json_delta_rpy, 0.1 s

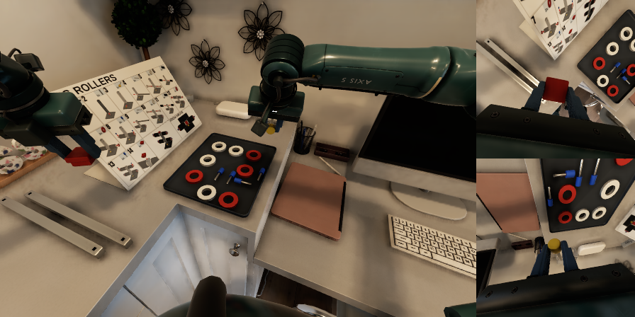R 542 -149 182, 49 -13 -86, 34 94 5, 22. L 442 256 211, 29 0 -96, 0 -100 0, 41. Base. Head -7 40. Camera 114 -10 442, 76 -9 -64, -12 -99 0

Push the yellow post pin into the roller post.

{"right": {"position": {"x": -0.6, "y": -0.6, "z": 0.2}, "rotation": {"roll": -0.1, "pitch": -0.2, "yaw": 0.9}, "grip": 0.00}, "left": {"grip": 0.28}}
